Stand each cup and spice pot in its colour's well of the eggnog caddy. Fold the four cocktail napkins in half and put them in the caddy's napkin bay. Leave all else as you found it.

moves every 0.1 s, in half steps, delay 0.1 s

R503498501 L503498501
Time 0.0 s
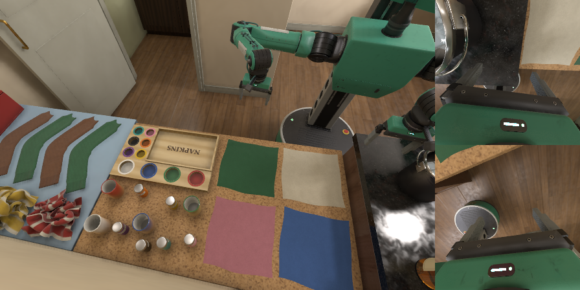C558 R537677417500600501405500532110e526647506 L643659341501600500405501532110e735617348

R503494501 L503496501
R503486501e499486498 L503486501e497490499
R503474501e499472498 L504474503e497476499
R504462503e499462498 L504464503e497466499
R504454503e499456498 L503456501e496460500
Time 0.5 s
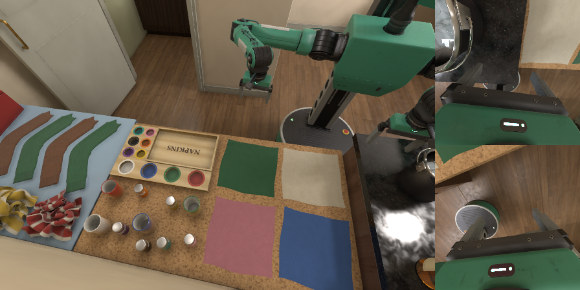C558 R537673416500600501405500532110e526644505 L643655341501600500405501533110e735614348

R501446502e500452496 L503446501e496456500
R501444502e500450496 L501446502e496454502
R503452501e500454496 L501454502e496458500
R503454501e498454496 L503454501e497460499
R503456501e499452498 L503454501e497458499
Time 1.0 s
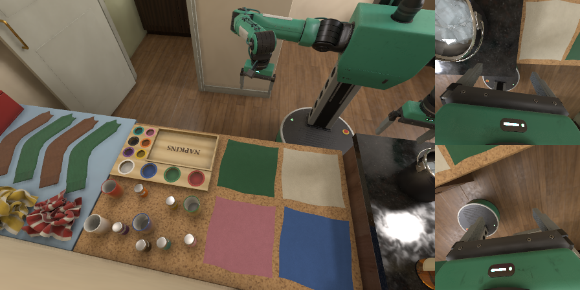C558 R537660417500600501405500532110e526632505 L643642341501600500405501533110e734601348

R503456501e499454498 L503458501e497458499
R503452501e499452498 L504454503e497458499
R503454501e499452498 L504454503e497458499
R503452501e499454498 L503454501e497458499
R503454501e499454498 L503456501e497458499
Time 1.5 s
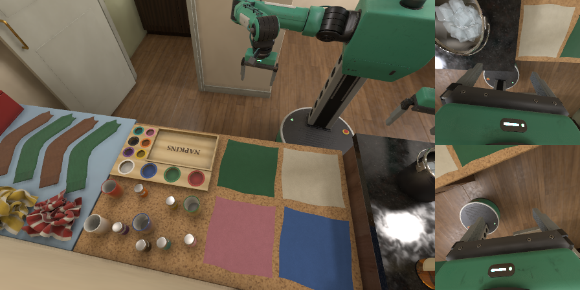C558 R537647417500600501405500532110e526619505 L643629341501600500405501532110e735589348

R503454501e499452498 L503456501e496458500
R503454501e499454498 L503456501e496458500
R503454501e499454498 L504454503e497458499
R504462503e500456500 L504460503e497460499
R504468503e500460500 L503470501e497466499
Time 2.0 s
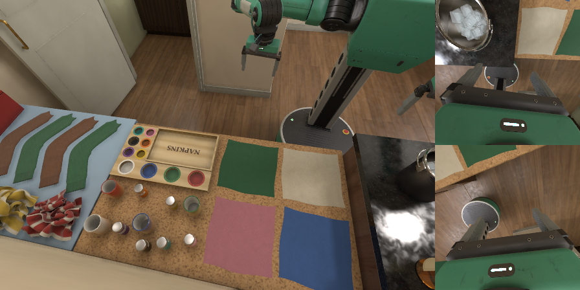C558 R537636416500600501405500532110e526607505 L643618341501600500405501533110e735577348

R503480501e499474498 L503482501e497480499
hold
hold
hold
hold
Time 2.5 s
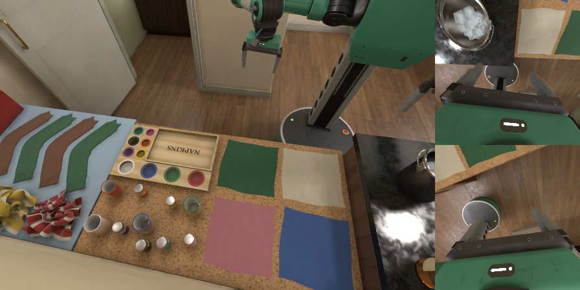C558 R537633416500600501405500532110e527602506 L643615341501600501405501532110e735572348

hold
R504496503
B503496501
B506490502
B510483503
B514478503
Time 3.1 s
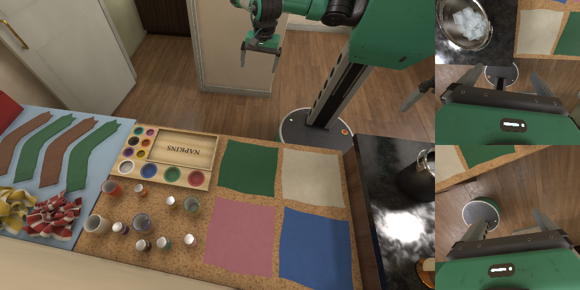C558 R535632415500600501405500531110e524602505 L641614340501600500405500532110e733572348

B518472504
B521466505
B524461506
B527458507
B530453508
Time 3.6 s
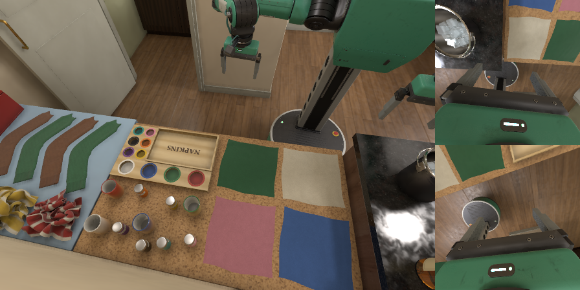C558 R518632408500600501405500530110e505602497 L624614335501600500405501531110e716572344

B531450508
B534446509
B536443509
B537442509
B537441509
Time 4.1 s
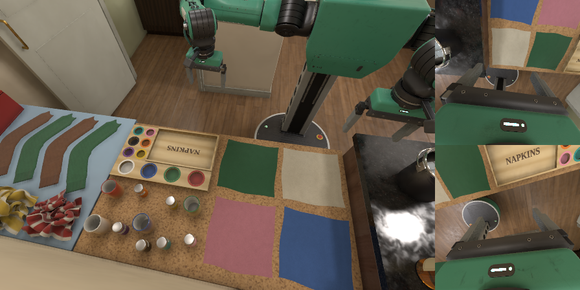C558 R484632393500600501404500526110e471602483 L593614324501600500404501527110e687572337

B537440510
B537440510
B537442509
B537443509
B535445509
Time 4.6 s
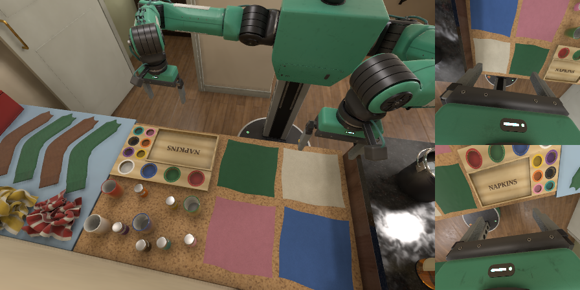C558 R449632376500600501403500523110e434602466 L561614311501600500403501524110e655572328

B533447509
B531450508
L504496505 B529453507
B527458506
B524463506
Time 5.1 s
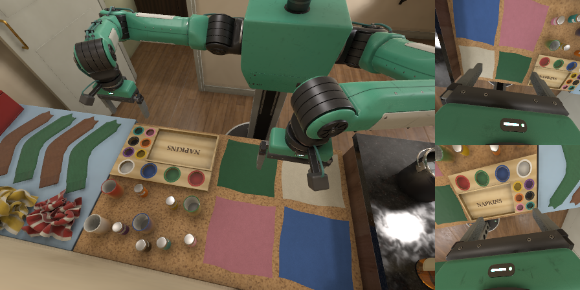C558 R420632361500600501402500520110e401602449 L534614299501600501402501521110e627572318

B520468505
B516473505
B513479504
B509485502
B505492501
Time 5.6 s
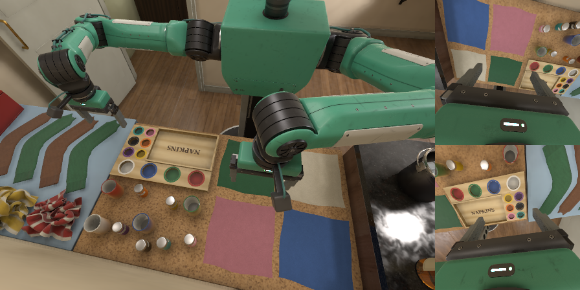C558 R405632352500600501402500518110e383602439 L520614293501600501402501519110e611572313

hold
hold
hold
hold
hold
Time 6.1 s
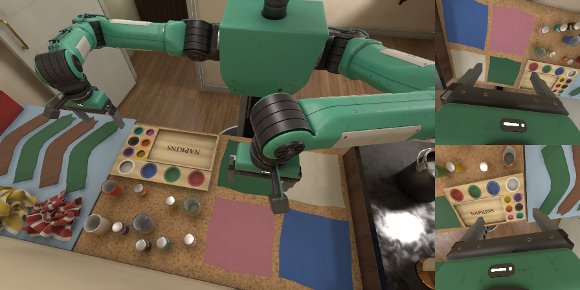C558 R404632352500600501402500518110e380602438 L519614292501600501402501519110e609572312

hold
hold
hold
R502502499500500500475
R498510492
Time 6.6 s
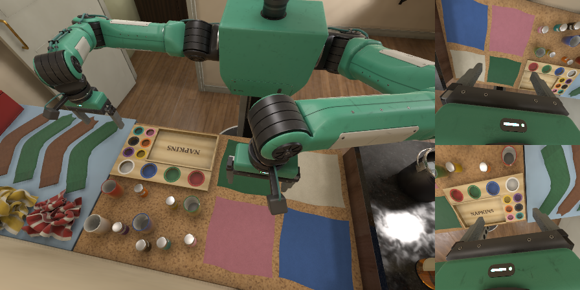C558 R404632351500600501402500518109e380602438 L519614292501600501402501519110e609572312

R495522485
R491534478
R487546469
R483556461
R482562458e499492465
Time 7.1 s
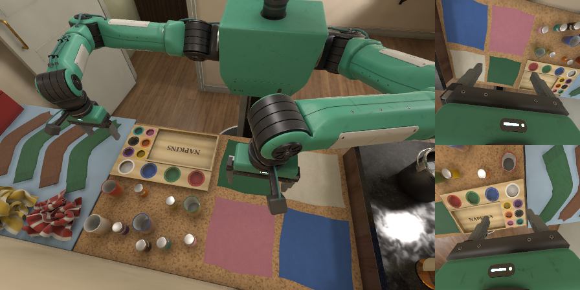C558 R401642345500600501402500518085e380600435 L519614292501600501402501519110e609572312

R482564453498502501500e499496461
R482566453e501490455
R480566454e501494455
R482566453e501500453
R482566453
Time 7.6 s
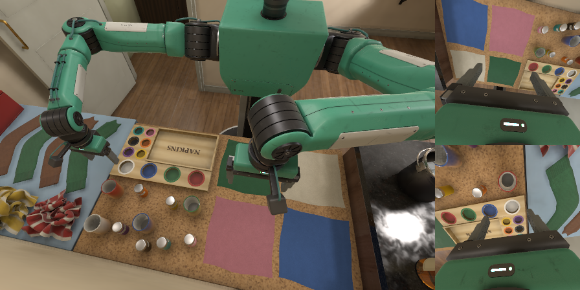C558 R395661332500600501402500519085e380598425 L519614292501600501402501519110e609572312

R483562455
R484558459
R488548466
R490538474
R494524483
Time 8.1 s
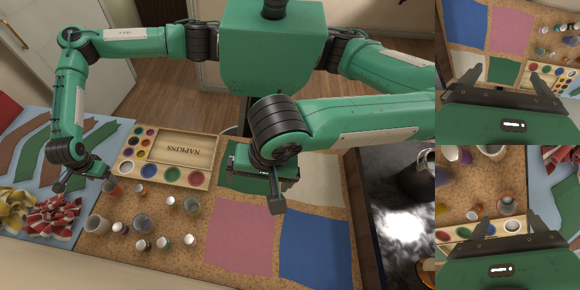C558 R390678320501600501402500519085e382599411 L519614292501600501402501519110e609572312

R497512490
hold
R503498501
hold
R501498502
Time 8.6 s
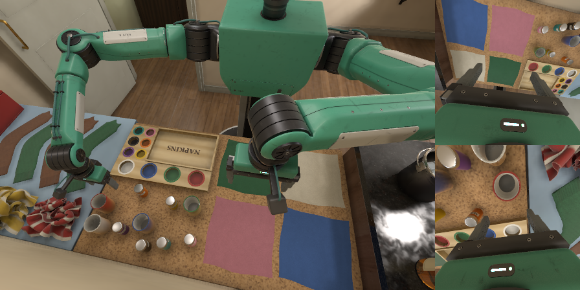C558 R389681318500600501402500519085e382599408 L519614292501600501402501519110e609572312

hold
hold
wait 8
R500496496
R497498486
R493498472498502501500
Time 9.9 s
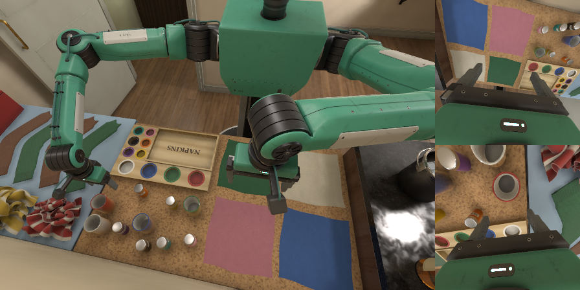C558 R389681317500600501402500519085e382599407 L519614292501600501402501519110e609572312

R488500461
R487508455e517492443
R486518453e519498442
R490530465
R493544481
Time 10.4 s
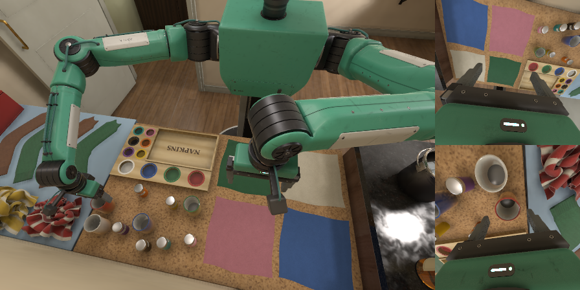C558 R385683306500600500402500520085e385598396 L519614292501600501402501519110e609572312

R496546491
R501544497
R503530501
R504518503
hold
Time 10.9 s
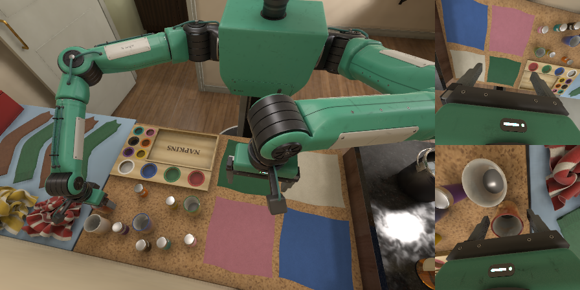C558 R384696303500600500402500520085e387604390 L519614292501600501402501519110e609571312

hold
R501496502
R501498502
hold
hold
hold
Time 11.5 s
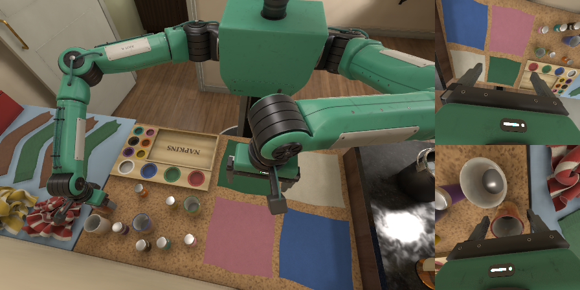C558 R384697304500600500402500520085e387604390 L519614292501600501402501519110e609571312

hold
R504494503
hold
R504494503
hold
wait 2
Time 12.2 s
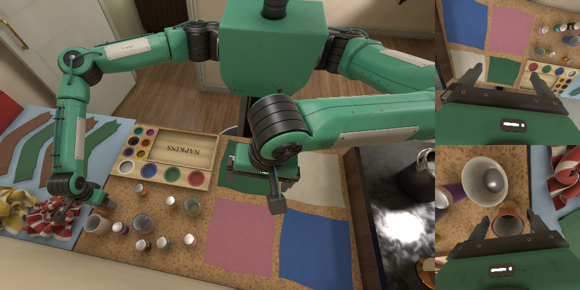C558 R385696304500600500402500520085e387604390 L519614292501600501402501519110e609571312

R501498502501500502496
hold
R504496503500500500500
hold
hold
R503498501500500500496
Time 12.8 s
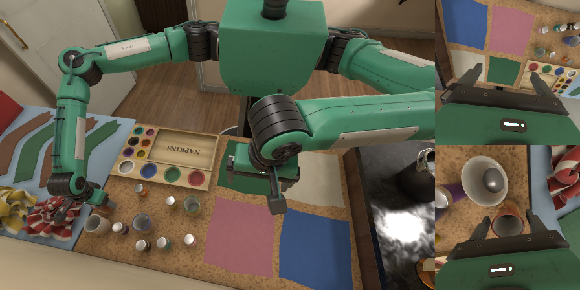C558 R385696304500600500402500520081e387604390 L519614292501600501402501519110e609571312

hold
R501498502500500500496
R501496502
R503496501500500500496
hold
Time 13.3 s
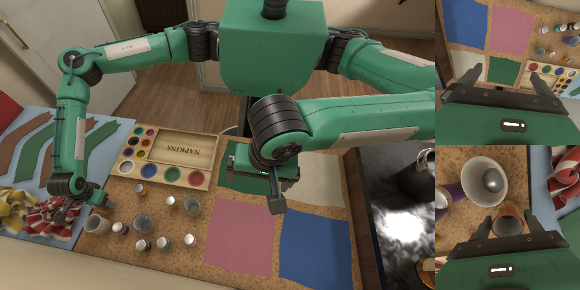C558 R384696304500600500402500520069e387604390 L519614292501600501402501519110e609571312

R503498501498500501496
hold
R502496504500500500496
hold
R501496502500500500496
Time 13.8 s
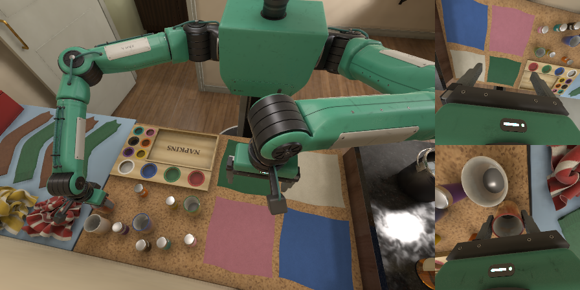C558 R385696304500600500402500520061e387604390 L519614292501600501402501519110e609571312

hold
R503498501500500500496
hold
R503498501500500500496
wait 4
R504490503
R504480503e502492495
R501464502e502482499
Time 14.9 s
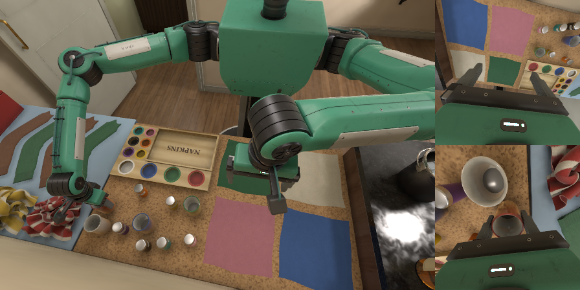C558 R385696304500600500402500520059e387604390 L519614292501600501402501519110e609572312

R503448501
R504432503
R504424503
R509430505
R521442507
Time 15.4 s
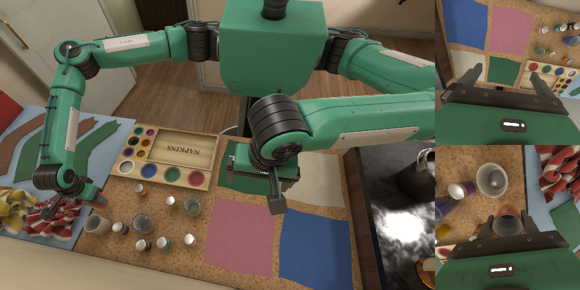C558 R385681304500600500402500520059e386598394 L519614292501600501402501519110e609572312

R537460513e500482504
R552476515
R568486520
R578494524
R586496525500500500500
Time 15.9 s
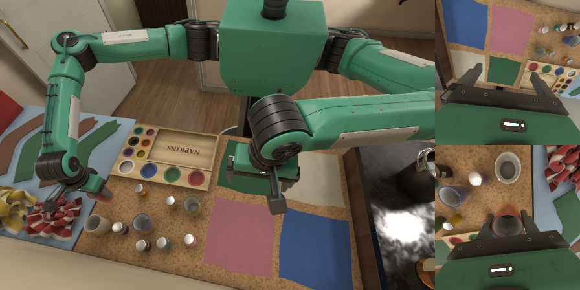C558 R396672307500600500402500520059e385595398 L519614292501600501402501519110e609572312

R588496526e503490496
R588496526
R588498526
R588498526
R588498526e509488478
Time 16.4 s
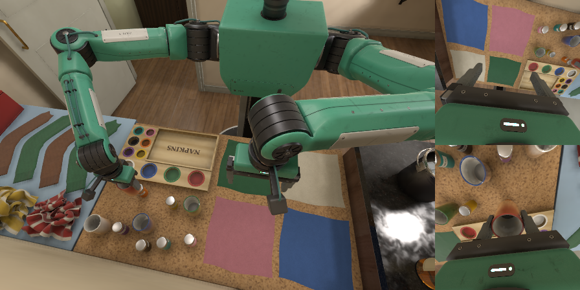C558 R419672314500600500402500520059e385593398 L519614292501600501402501519110e609572312

R589496528
R588496526
R588498526
R588498526
R589498528e521486456
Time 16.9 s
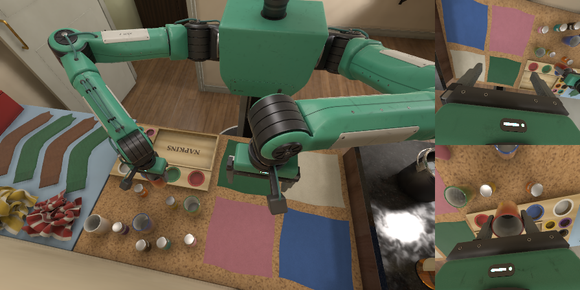C558 R443672322500600500402500520059e388591392 L519614292501600501402501519110e609572312

R589498528e526484452
R586500525e528490448
R578506522e530496448
R562516519e526500454
R547526515
